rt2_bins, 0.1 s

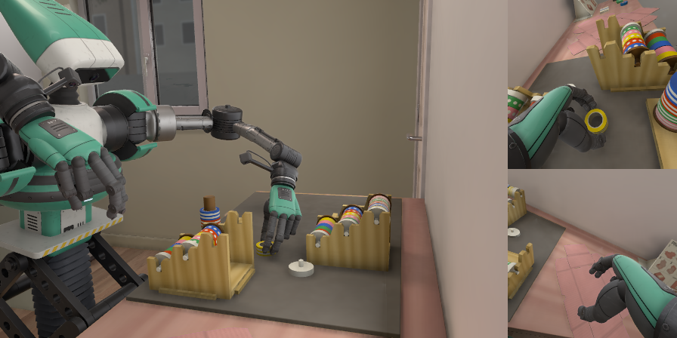R 410 -298 1090, 1 18 -98, 100 -7 0, 65, tips 15 7 124, 23 87 125, 6 87 125, -10 40 66, -22 39 59. L 494 132 883, -26 -16 -95, -54 84 1, 53, tips 16 -13 124, 24 -81 125, 6 -81 125, -10 -40 66, -21 -39 60. Base. Camera 878 -763 1260, -41 89 -20, 91 41 -4

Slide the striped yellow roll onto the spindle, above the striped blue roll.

0 128 128 128 128 128 128 83 128 128 128 128 128 128 128 128 128 128 128 128 128 128 128 127 128 127 128 128 128 137 128 128 128 128 129 128 128 129 128 128 128 128 128 128 128 128 128 128
